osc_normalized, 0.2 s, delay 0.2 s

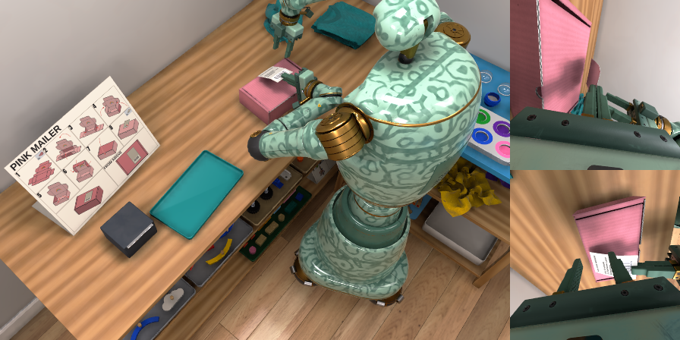R 558 -62 173, 2 17 -99, -100 1 -2, 48. L 475 3 143, 96 -1 -27, 27 -1 96, 0. Base. Camera -287 890 1341, 39 -38 -84, -69 -72 0

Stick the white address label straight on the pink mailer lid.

[-0.038, 0.107, -0.086, 0.000, 0.000, 0.000, 0.12, -0.024, 0.005, -0.094, -0.010, -0.029, 0.001, 1.00, 0.000, 0.000, 0.000]
